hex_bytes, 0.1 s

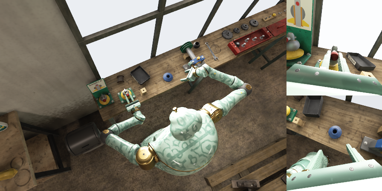R 376 1189 592, -43 87 22, 47 0 88, 76. L -73 1255 444, -45 0 89, 89 1 45, 23. Base. Camera 1355, 4 94 33, 100 -4 0

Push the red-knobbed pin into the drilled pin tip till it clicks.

8008008008008008005017FF7FF804800800800E2D800800800
